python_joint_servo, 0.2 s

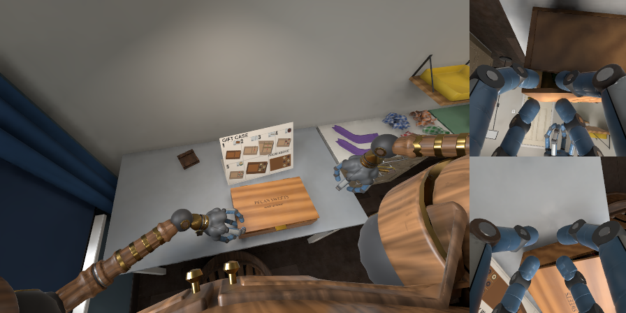R joints 90 102 -136 118 77 -44 -86, 377 -587 227, 0 0 -100, -42 91 0, 39, tips 0 -29 178, 29 0 179, 0 29 179, -29 0 179. L joints 86 39 -144 117 59 -45 -88, 308 -75 120, -8 -77 -64, 65 45 -62, 35, tips 0 27 179, 28 0 179, 0 -28 178, -27 0 179. Torso joints 573. Base. Camera 104 -17 1006, 55 -11 -83, -19 -98 0
right.servo_j([1.573, 1.778, -2.372, 2.067, 1.349, -0.770, -1.500])
right.gripper.move(0.039)
right.move_thumb(0.000, -0.029, 0.178)
right.move_index(0.029, 0.000, 0.179)
right.move_middle(0.000, 0.029, 0.179)
right.move_ring(-0.029, 0.000, 0.179)
left.servo_j([1.502, 0.681, -2.510, 2.035, 1.034, -0.788, -1.542])
left.gripper.move(0.035)
left.move_thumb(0.000, 0.027, 0.179)
left.move_index(0.028, 0.000, 0.179)
left.move_middle(0.000, -0.028, 0.178)
left.move_ring(-0.027, 0.000, 0.179)
torso.move(0.573)
base.move(0.000, 0.000, 0.000)

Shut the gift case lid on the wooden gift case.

right.move_index(0.030, -0.001, 0.179)
right.move_ring(-0.030, 0.000, 0.179)
left.servo_j([1.504, 0.687, -2.515, 2.037, 1.021, -0.784, -1.540])
left.gripper.move(0.034)
left.move_thumb(0.000, 0.026, 0.178)
left.move_middle(0.000, -0.028, 0.179)
left.move_ring(-0.028, 0.000, 0.179)
